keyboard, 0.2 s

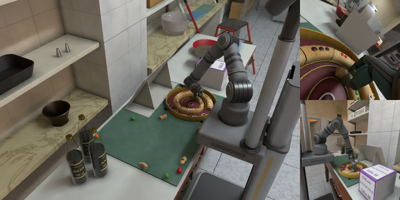R 309 1009 1336, 5 100 5, 72 -8 69, 9, tips 13 24 104, 13 53 105, 6 38 53. Base. Camera 1045, 0 61 79, 100 0 0

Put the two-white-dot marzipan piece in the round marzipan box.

> d2 f2 e1 x9
